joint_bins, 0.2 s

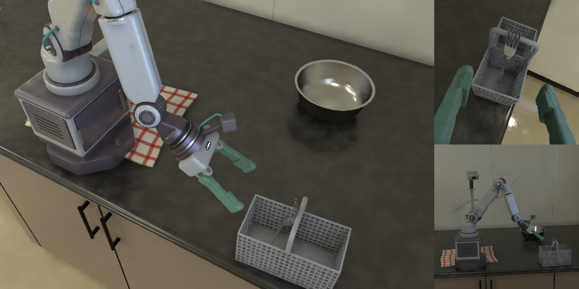R joints 20 35 127 -45 -34 17, 478 -83 214, 73 16 -66, 21 -98 0, 80. Camera 652 -503 825, -32 59 -74, 88 48 1

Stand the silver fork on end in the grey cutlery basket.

130 126 132 130 122 124 206
